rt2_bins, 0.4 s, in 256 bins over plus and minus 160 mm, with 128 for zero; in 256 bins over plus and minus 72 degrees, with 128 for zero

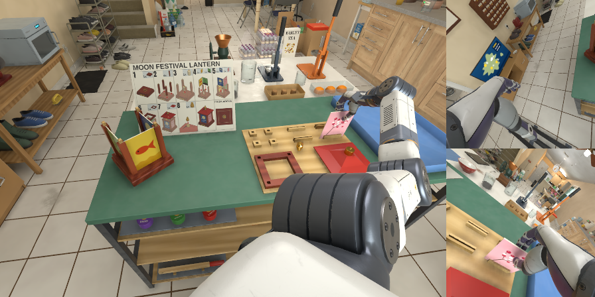R 128 -906 130, 12 -12 -98, 69 -70 18, 17, tips 15 31 124, 23 63 125, 6 62 125, -10 40 66, -22 39 60. L 594 52 274, 0 0 -100, -100 0 0, 96, tips 15 12 123, 21 -106 124, 4 -106 125, -13 -107 122, -28 -104 102. Base. Head -54 44. Camera 98 -67 621, 42 -58 -69, -81 -58 0

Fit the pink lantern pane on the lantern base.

0 128 128 128 128 128 128 242 128 131 128 128 124 128 128 123 128 128 128 128 128 128 128 128 128 128 128 128 128 0 128 128 128 128 128 128 128 128 128 128 128 128 128 128 128 128 128 128 128 128
